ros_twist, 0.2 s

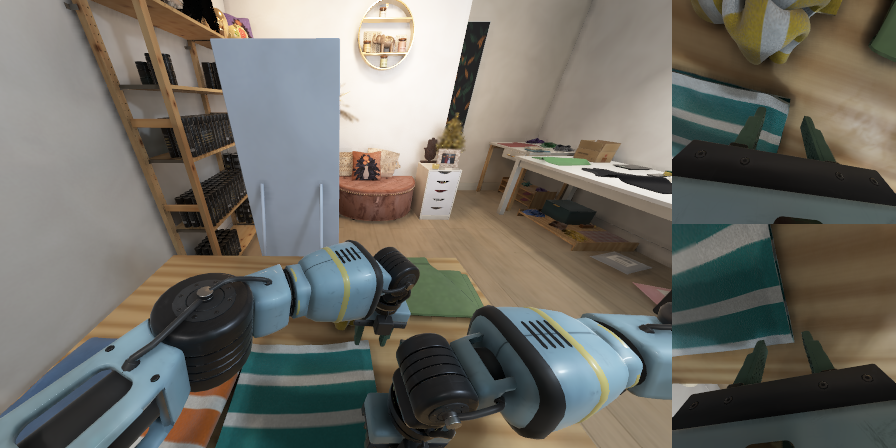R 356 -83 328, 0 14 -99, 5 -99 -14, 49. L 545 -80 328, 0 15 -99, 3 -99 -15, 50. Base. Head 0 29. Camera 212 0 816, 88 0 -48, 0 -100 0

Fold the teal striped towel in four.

right_twist: {linear: {x: -0.001, y: 0.000, z: -0.095}, angular: {x: 0.00, y: 0.00, z: 0.00}}
right_gripper: {position: 0.049}
left_twist: {linear: {x: 0.002, y: 0.004, z: -0.097}, angular: {x: 0.00, y: 0.00, z: 0.00}}
left_gripper: {position: 0.050}
cmd_vel: {linear: {x: 0.000, y: 0.000}, angular: {z: 0.00}}
head: {pan: 0.00, tilt: 0.00}
